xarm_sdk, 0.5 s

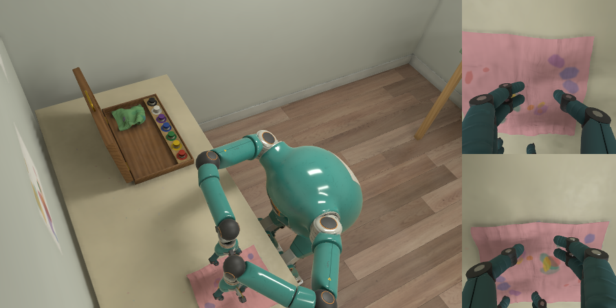R 477 120 66, 0 0 -100, -100 0 0, 47, tips 0 -32 145, 12 31 147, -12 31 147. L 522 243 63, -1 0 -100, 100 -2 -1, 45, tips 0 32 145, 12 -31 147, -12 -30 146. Base. Camera 879 678 1554, -35 -52 -78, -88 47 8
right.set_servo_cartesian([476.9, 119.6, 65.6, 179.8, -0.3, -90.0])
right.set_gripper_position(314)
right.move_thumb(0.0, -32.5, 145.1)
right.move_index(11.5, 31.2, 147.0)
right.move_middle(-11.5, 31.2, 146.7)
left.set_servo_cartesian([521.6, 243.2, 63.1, -179.6, -0.2, 89.0])
left.set_gripper_position(305)
left.move_thumb(0.0, 31.7, 145.3)
left.move_index(11.5, -30.7, 146.7)
left.move_middle(-11.5, -30.5, 146.4)
base.move(0.0, 0.0, 0.0)

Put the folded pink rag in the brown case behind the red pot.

right.set_servo_cartesian([479.6, 119.1, 66.6, 180.2, -0.3, -90.2])
right.set_gripper_position(313)
right.move_thumb(0.0, -32.5, 145.0)
right.move_index(11.5, 31.5, 146.8)
right.move_middle(-11.5, 31.0, 146.8)
left.set_servo_cartesian([473.7, 317.3, 69.1, -179.2, -0.3, 89.0])
left.move_thumb(0.0, 32.0, 145.0)
left.move_index(11.5, -30.9, 146.6)
left.move_middle(-11.5, -30.4, 146.3)
base.move(-0.1, -0.2, 0.0)
